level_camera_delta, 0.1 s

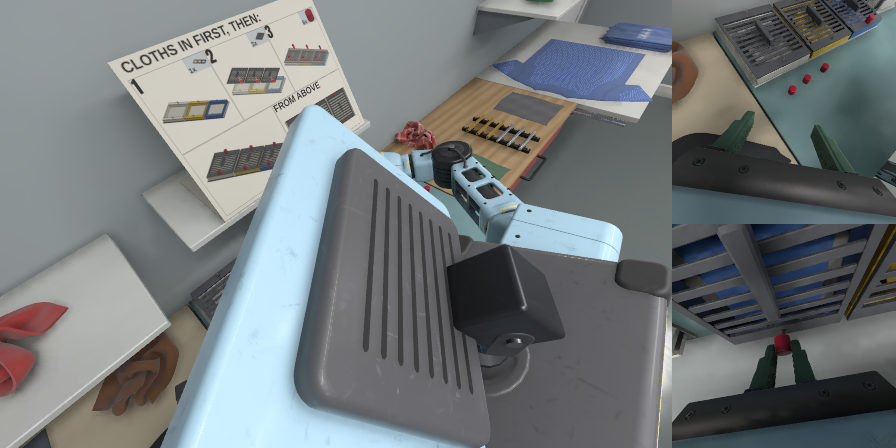R -144 736 752, -47 74 47, -70 1 -72, 21. L -269 667 133, -1 75 66, 100 -1 2, 79. Base. Camera 821, -7 76 65, 100 9 0

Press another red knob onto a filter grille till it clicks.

R498500501500500500490 L500500500 B500500500
